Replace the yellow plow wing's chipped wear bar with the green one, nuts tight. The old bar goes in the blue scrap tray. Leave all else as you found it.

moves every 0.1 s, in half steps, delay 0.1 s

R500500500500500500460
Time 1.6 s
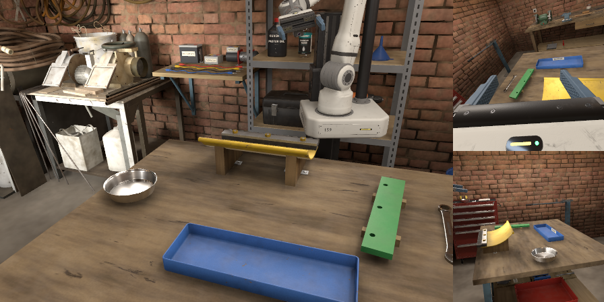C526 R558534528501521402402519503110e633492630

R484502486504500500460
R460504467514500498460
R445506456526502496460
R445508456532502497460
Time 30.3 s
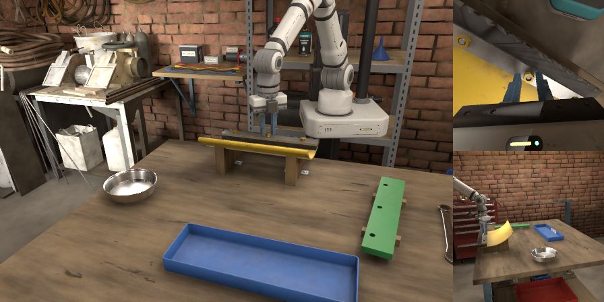C526 R530611512500600500600500506025e580507576

R500500500502606501500
R500500500500608500500
R500500500499608502500
R500498500500606500500
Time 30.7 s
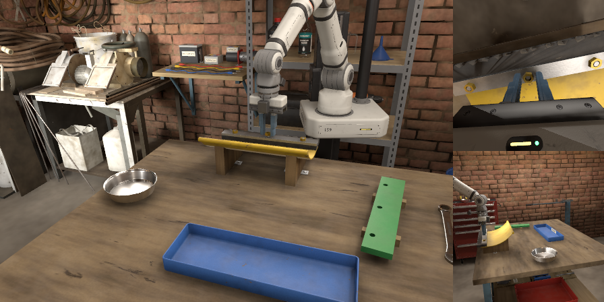C526 R530611512500600500576500435025e581507576

R502500501500606500500
R499500502500608500500
R500500500500608500500
R500498500500606500500
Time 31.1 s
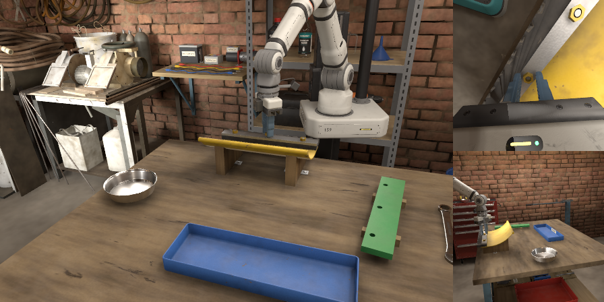C526 R530611512500600500511500401025e581507576

R500500500500606500500
R500500500500600500500
R500500500500566500500
hold
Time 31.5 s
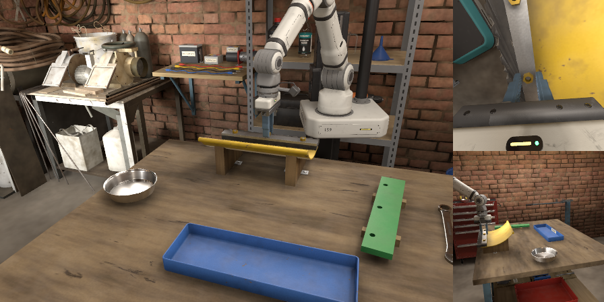C526 R530612512500600500449500414025e580507576

hold
R500500500500500500483
R500500500
hold
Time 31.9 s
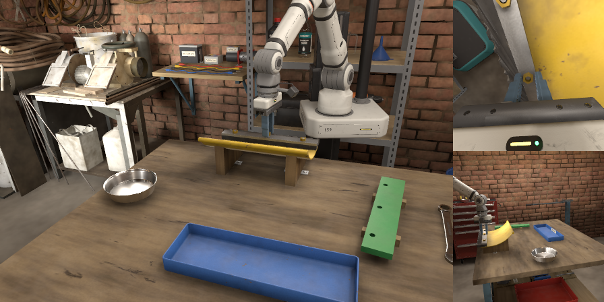C526 R530611512500600500447500415018e580507576

hold
hold
hold
R500498500500454500500
R500498500500408500500
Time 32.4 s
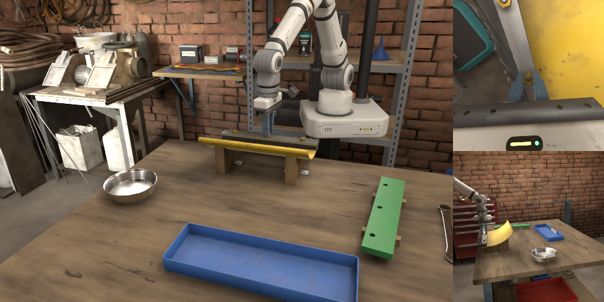C526 R530611512500600500456500410016e581507576

R500498500500386500500
R500498500500384500500
R500498500500384500500
R500498500500384500500
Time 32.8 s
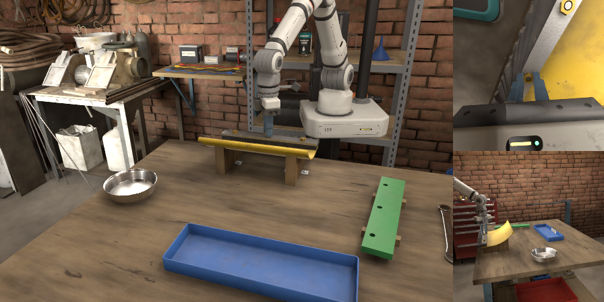C526 R530611512500600500536500407016e581507576

R501498498500382500500
R501498498500382500500
R501498498500384500500
R501498498500384500500
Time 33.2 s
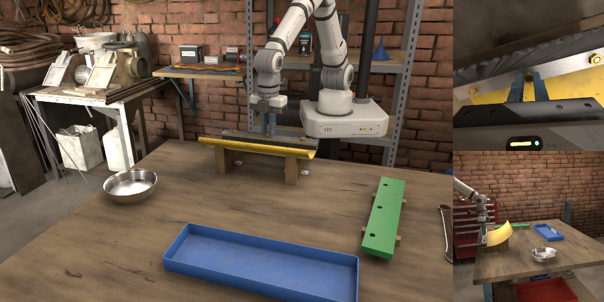C526 R530611513500600500593500463016e581507576

R501498498501384498500
R501498498501384498500
R501498498498384499500
R501498498498382499500
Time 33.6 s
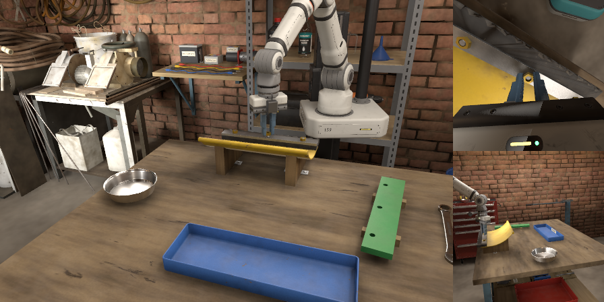C526 R530611513500600500590500543016e581507576

R501498498498382499500
R501498498500384500500
R501498498501384498500
R501498498499384497500
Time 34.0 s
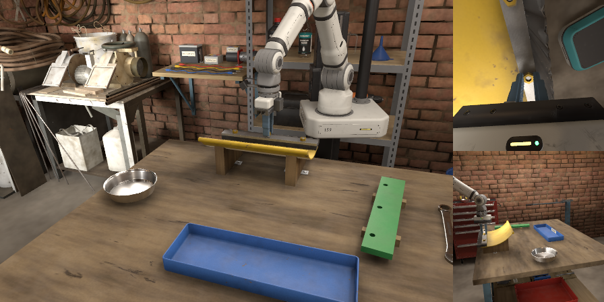C526 R530611512500600501529500596016e581507576

R501498498498384499500
R501498498498390499500
R501496498500428500500
R500492500
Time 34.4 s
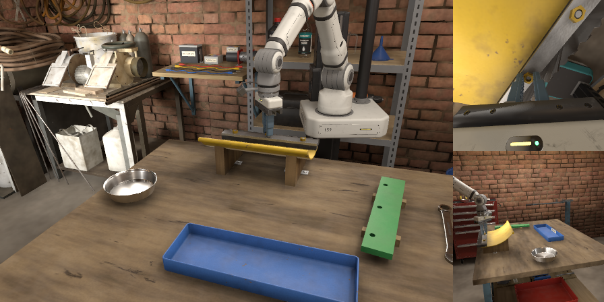C526 R530611512500600500459500591016e581507576

hold
hold
hold
R483472503497502503500
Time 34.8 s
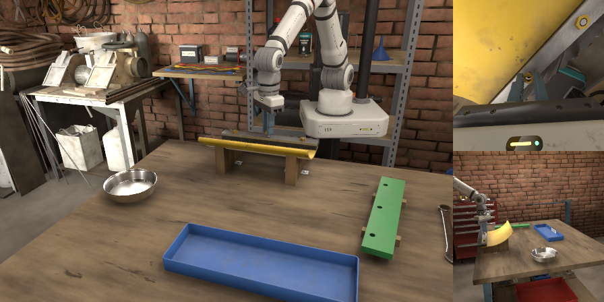C526 R530610512500600500458500591016e581507576

R466446507490504507500
R447446512483510514500
R437468514476516520500
R431486513472518523500
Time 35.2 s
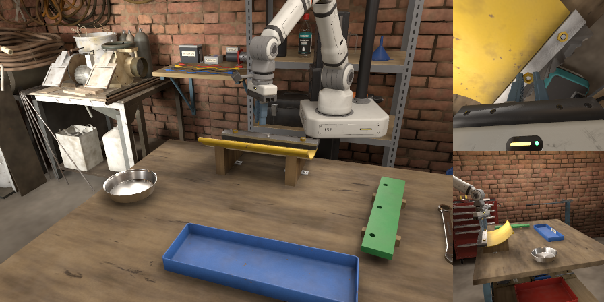C526 R520601514491599490463506593016e582503583

R428488514472520523500
R428490514474520524500
R426492515475520522500
R412496520479524517500
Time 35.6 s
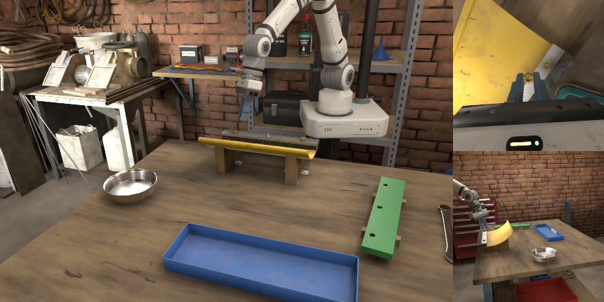C526 R505599517473593474475519595016e582501589

R398496529484530511500
R390500532489532504500
R387500533492532499500
R388506536493532495500
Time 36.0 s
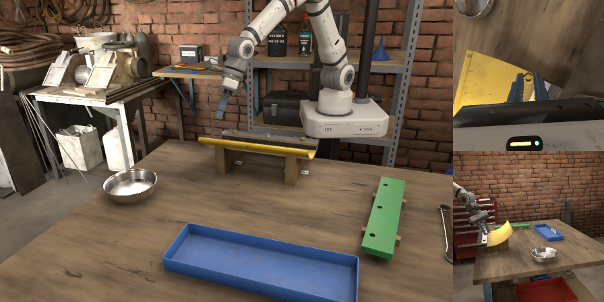C526 R483599523464589473495527596016e572505589

R391512535497532492500
R409520532505528485500
R430524526510524476500
R446530522513522471500
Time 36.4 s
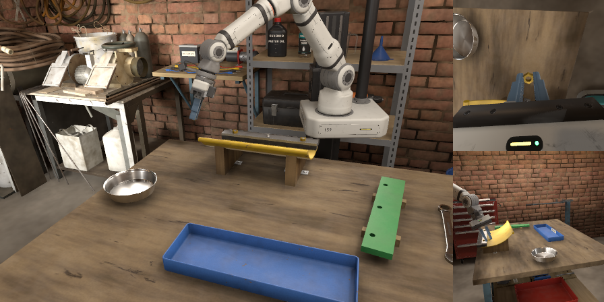C526 R464603530469593482517524595016e558516586

R456536520515520467500
R463544519515518467500
R472554514514516469500
R482564512514514473500
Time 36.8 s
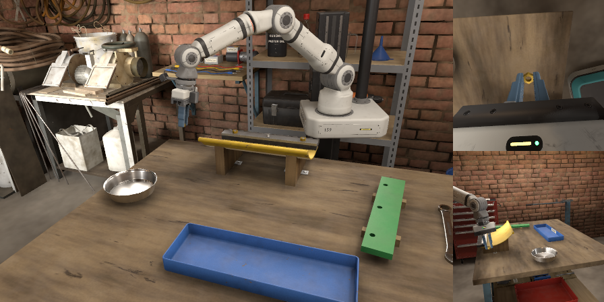C526 R456612534490599494534509594016e543534580

R490568509512510479500
R496546505507506488500
hold
hold
